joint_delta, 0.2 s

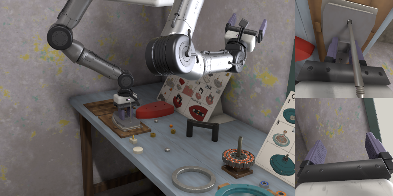R joints -51 16 4 134 9 46 15, 230 -275 514, 76 17 62, 30 -95 -12, 94. L joints -34 21 -25 98 2 -58 109, 90 220 53, 1 0 -100, -98 22 -1, 29. Torso joints 653. Base. Camera -880 -968 696, 64 69 -34, 74 -68 1

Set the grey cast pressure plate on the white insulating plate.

R500500499500500500500500 L499505502505507499498490 B500500500
